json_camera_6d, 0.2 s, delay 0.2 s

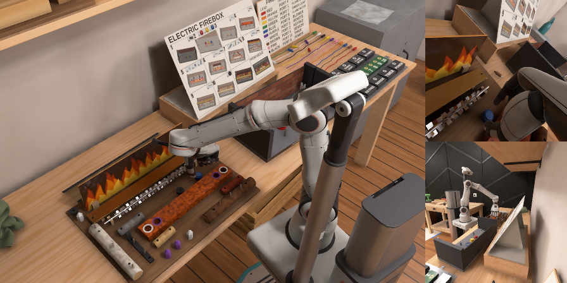R -57 102 1556, 0 73 68, 42 -61 67, 24, tips 21 35 176, 21 99 178, 9 62 106, -14 57 93, -30 56 85. Base. Camera 1199, 0 -73 -68
{"arm": {"position": [-0.057, 0.102, 1.556], "rotation": [-0.908, -0.288, 0.306, 0.420, -0.615, 0.668], "gripper": 0.024, "thumb": [0.021, 0.035, 0.176], "index": [0.021, 0.099, 0.178], "middle": [0.009, 0.062, 0.106], "ring": [-0.014, 0.057, 0.093], "little": [-0.030, 0.056, 0.085]}, "base": [0.000, 0.000, 0.000]}

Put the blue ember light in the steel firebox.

{"arm": {"position": [-0.056, 0.106, 1.559], "rotation": [-0.908, -0.287, 0.306, 0.420, -0.615, 0.668], "gripper": 0.018, "thumb": [0.021, 0.038, 0.176], "index": [0.021, 0.095, 0.178], "middle": [0.009, 0.062, 0.105], "ring": [-0.014, 0.057, 0.093], "little": [-0.030, 0.055, 0.084]}, "base": [0.000, 0.000, 0.000]}
